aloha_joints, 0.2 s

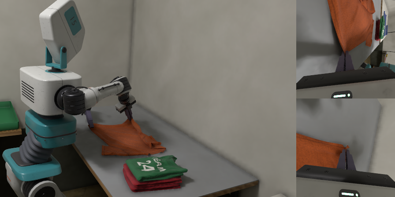R joints 96 -13 -120 52 91 -43 162, 638 145 56, 49 25 -83, 87 -6 49, 4. L joints 67 70 -89 102 129 -60 2, 381 197 23, -12 -73 -67, -11 -66 74, 3. Torso joints 319. Base. Camera -509 -1384 725, 62 74 -27, 78 -63 8
[1.167, 1.225, -1.549, 1.776, 2.255, -1.046, 0.028, 0.02, 1.682, -0.229, -2.102, 0.902, 1.589, -0.749, 2.828, 0.03, 0.319, 0.000, 0.000, 0.000]

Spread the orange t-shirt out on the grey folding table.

[1.169, 1.225, -1.549, 1.777, 2.254, -1.047, 0.033, 0.00, 1.659, -0.188, -1.999, 1.029, 1.361, -0.821, 2.969, 0.04, 0.318, 0.000, 0.000, 0.000]
